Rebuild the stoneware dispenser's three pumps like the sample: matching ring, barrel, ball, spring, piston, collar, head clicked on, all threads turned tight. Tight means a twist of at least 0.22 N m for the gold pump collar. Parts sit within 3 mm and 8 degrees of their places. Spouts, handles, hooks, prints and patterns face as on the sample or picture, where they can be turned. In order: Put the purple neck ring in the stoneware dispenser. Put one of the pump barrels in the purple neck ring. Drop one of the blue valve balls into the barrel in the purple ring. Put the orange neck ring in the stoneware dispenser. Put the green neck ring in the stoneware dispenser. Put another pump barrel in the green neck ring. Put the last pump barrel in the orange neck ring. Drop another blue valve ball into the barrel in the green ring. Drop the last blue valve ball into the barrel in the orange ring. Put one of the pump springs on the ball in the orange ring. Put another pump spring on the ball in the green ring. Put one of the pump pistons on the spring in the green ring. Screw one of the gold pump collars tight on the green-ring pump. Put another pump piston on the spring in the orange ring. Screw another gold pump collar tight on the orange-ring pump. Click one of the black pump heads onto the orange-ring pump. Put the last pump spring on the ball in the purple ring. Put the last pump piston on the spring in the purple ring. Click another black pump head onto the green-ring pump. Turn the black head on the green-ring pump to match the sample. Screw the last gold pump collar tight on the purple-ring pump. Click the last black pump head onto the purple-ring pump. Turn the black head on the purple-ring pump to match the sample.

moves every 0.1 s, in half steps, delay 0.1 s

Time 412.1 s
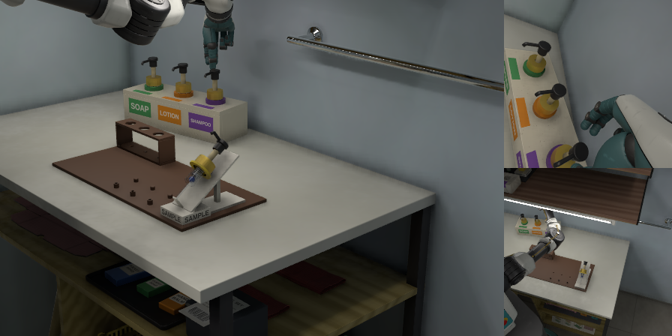C521 R470617755500600500492500600044t515517624i524576625m506577625r490541564l478540557e440570658

R417480499500534500500l500500501
R419484495500538500500r500499501
R426488487500540500500r500499501
R431490481501540502500
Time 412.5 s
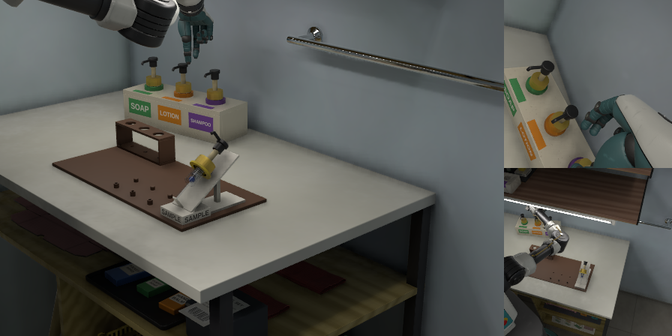C521 R456613755500600499513501599044t515517624i524576625m506577625r490541565l478540559e444570651

R434492474501538502500l501499501
R436494468500538500500
R436496460500540500500
R437500455498538501500
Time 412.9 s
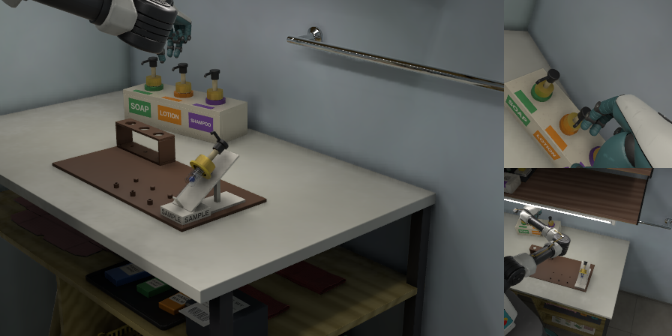C521 R443612751500600500539500592044t515517624i524576625m506577625r490540566l479539559e444573648

R442502451498534501500
R450506452498526501500
R467512465500516500500
R483516483
